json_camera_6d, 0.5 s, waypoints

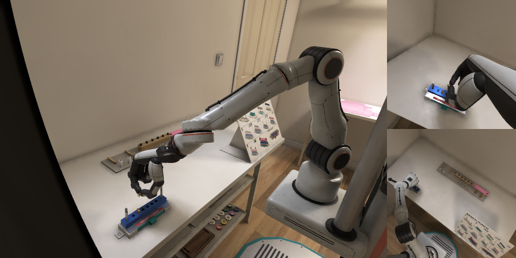R -170 210 737, -26 95 17, -77 -31 55, 0, tips 24 52 154, 26 76 157, 9 63 96, -14 59 86, -30 57 78. Base. Camera 1406, 7 -91 -41
{"arm": {"position": [-0.170, 0.210, 0.737], "rotation": [-0.580, -0.013, -0.815, -0.772, -0.313, 0.554], "gripper": 0.000, "thumb": [0.024, 0.052, 0.154], "index": [0.026, 0.076, 0.157], "middle": [0.009, 0.063, 0.096], "ring": [-0.014, 0.059, 0.086], "little": [-0.030, 0.057, 0.078]}, "base": [0.000, 0.000, 0.000]}

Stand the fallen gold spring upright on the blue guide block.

{"arm": {"position": [-0.128, 0.172, 0.793], "rotation": [-0.579, 0.357, -0.733, -0.815, -0.289, 0.502], "gripper": 0.000, "thumb": [0.025, 0.057, 0.153], "index": [0.027, 0.072, 0.155], "middle": [0.009, 0.064, 0.091], "ring": [-0.014, 0.060, 0.080], "little": [-0.030, 0.059, 0.073]}, "base": [0.000, 0.000, 0.000]}
